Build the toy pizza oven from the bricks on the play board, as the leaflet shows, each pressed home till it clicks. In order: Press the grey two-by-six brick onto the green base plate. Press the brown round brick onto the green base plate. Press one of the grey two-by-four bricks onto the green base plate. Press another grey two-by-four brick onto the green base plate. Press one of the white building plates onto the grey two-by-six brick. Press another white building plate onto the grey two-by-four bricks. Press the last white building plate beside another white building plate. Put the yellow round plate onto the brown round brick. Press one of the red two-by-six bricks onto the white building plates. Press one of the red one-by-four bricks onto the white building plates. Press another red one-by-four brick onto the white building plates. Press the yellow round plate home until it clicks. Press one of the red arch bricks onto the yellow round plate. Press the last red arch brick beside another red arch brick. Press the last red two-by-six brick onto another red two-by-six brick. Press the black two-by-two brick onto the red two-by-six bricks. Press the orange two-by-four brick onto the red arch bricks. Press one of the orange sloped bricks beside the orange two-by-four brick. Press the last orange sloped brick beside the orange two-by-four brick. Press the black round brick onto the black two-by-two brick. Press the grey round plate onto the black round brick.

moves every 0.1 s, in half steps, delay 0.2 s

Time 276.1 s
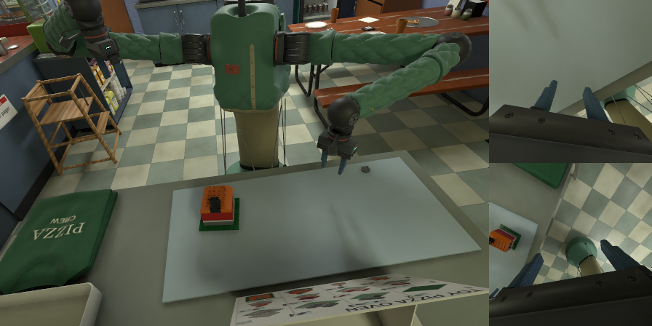C542 R391586455500600500428500569110e308574541 L564659412499600500424500565050e671592481

L603524538
L599524537500500498500
L583520532
L566516527
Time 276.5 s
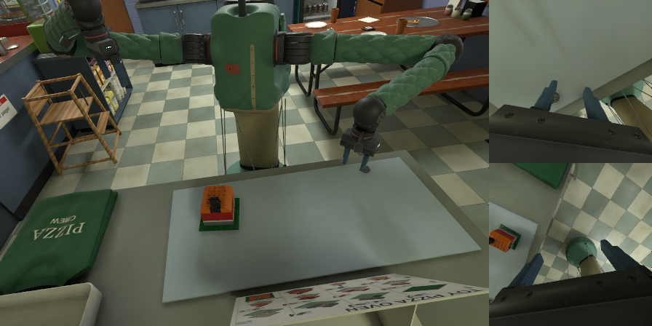C542 R391586455500600500428500569110e308574541 L586665420499600500424499564050e682601503

L544512516
L526508511
L511504506
L503502505
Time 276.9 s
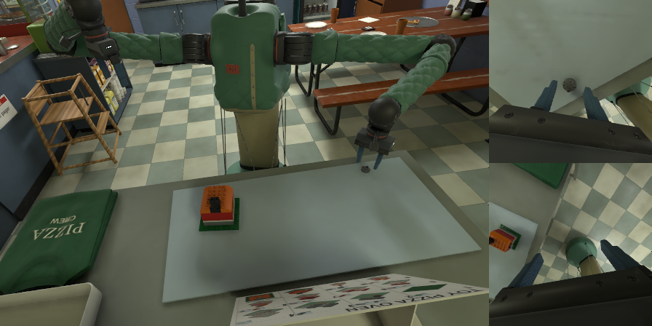C542 R391586455500600500428500569110e308574541 L601669426499600500424499564050e686605518

hold
hold
hold
hold
hold
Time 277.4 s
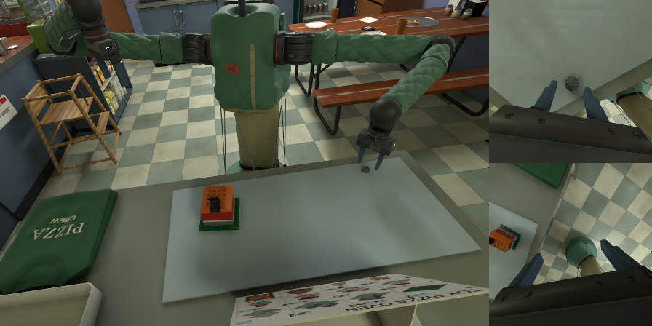C542 R391586455500600500428500569110e308574541 L602670426500600500423500564050e687606520

hold
hold
L496496501
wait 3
L497498506
L497502507
L497508507
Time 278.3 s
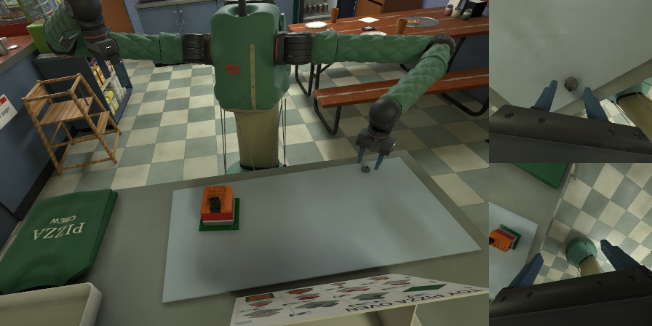C542 R391586455500600500428500569110e308574541 L601670426500600500423500564050e687606519

L497512506
L499516504
L500520502
L500516502
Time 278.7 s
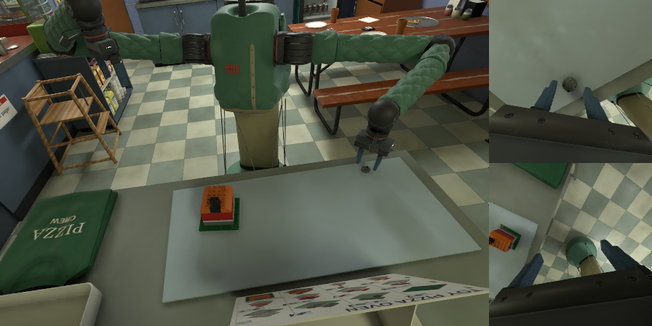C542 R391586455500600500428500569110e308574541 L601672427500600500423500564050e687606519

L498508502
hold
hold
L500496502498500500460
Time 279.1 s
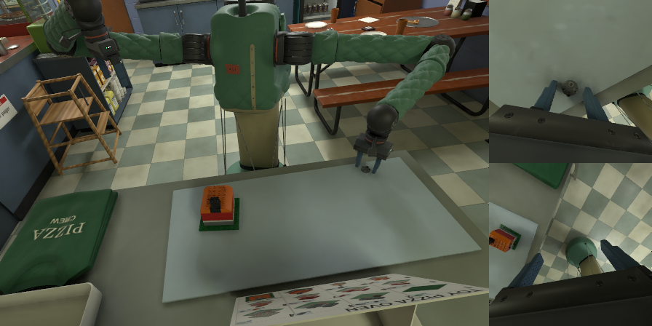C542 R391586455500600500428500569110e308574541 L601676427500600500423500564050e687606519

L500496502498500500460
L499496504500500500460
L497496504500500500490
L498498502500500500490
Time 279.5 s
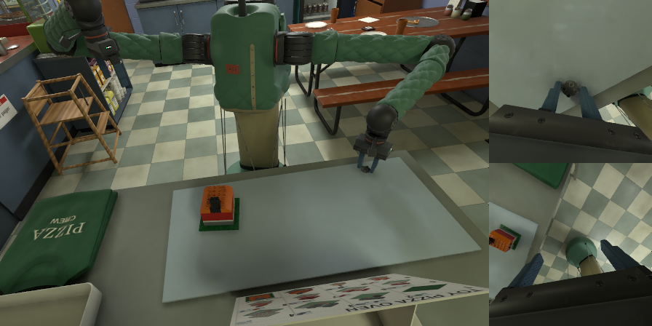C542 R391586455500600500428500569110e308574541 L601676427500600499423500564031e687606519

L498498502500500500490
L500496502
hold
hold
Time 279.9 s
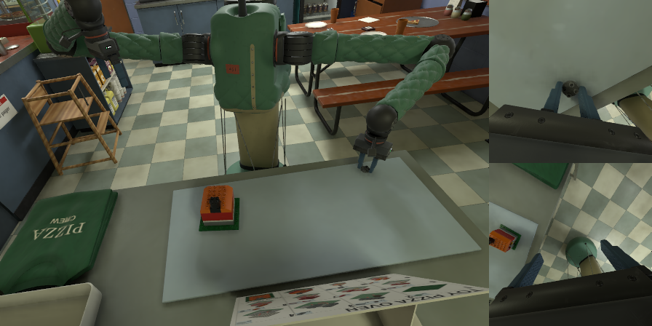C542 R391586455500600500428500569110e308574541 L601676427500600500423500564031e687606519

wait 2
L482486497
L461474489
L437466480500502498500
L420466473e469470407
L406466468500504500500e459462393
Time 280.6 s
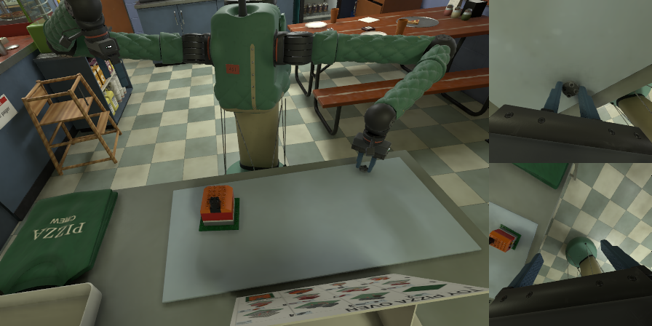C542 R391586456500600500428500569110e308574541 L598674426500600500423500564031e686605515

L397462464e453454385
L395462464500504500500
L395464466
L393468465500504500500
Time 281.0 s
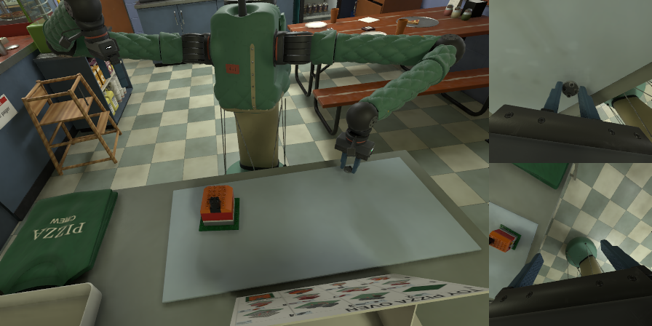C542 R391587455500600500428500569110e308574541 L579667419500600500425500566031e679598495

L393468463
L395468464498504502500e420460397
L393468463
L395468464498504500500
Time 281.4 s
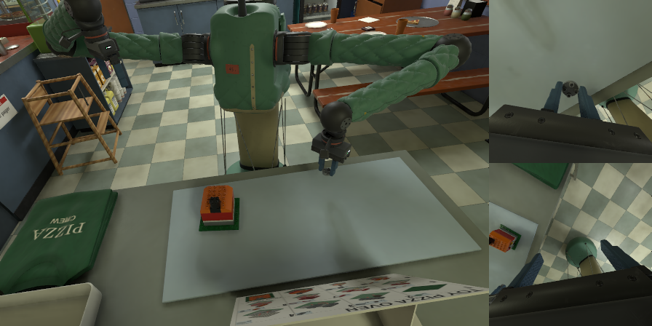C542 R391586455500600500428500569110e308574541 L557661411501600501426500568031e666591473

L393470465500504500500
L393472463e401474412
L395474462500502502500e405472423
L395474464500504502500e398476426
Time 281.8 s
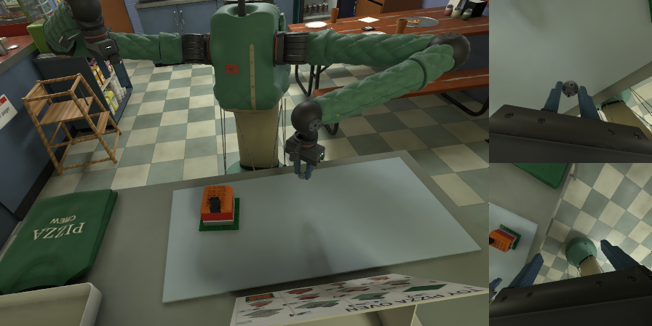C542 R390586455500600500428500569110e308574541 L535655403501600500428501570031e649583454

L393472463e395482429
L393474463498502500500e393484433
L395476462e394490439
L395478464e390490444
